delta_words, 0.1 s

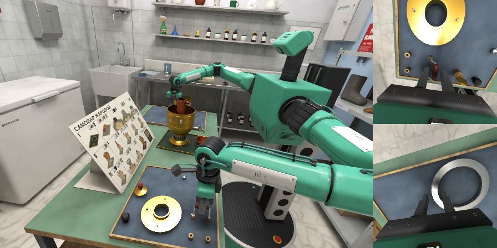R -60 491 1266, 0 100 0, 98 0 -21, 34. L 88 480 387, 0 100 0, 13 0 99, 30. Base. Camera 541, 3 44 90, 100 -8 0

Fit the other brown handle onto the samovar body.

R right 0 tipaway 0 L down 5 tipaway 0 B500500500
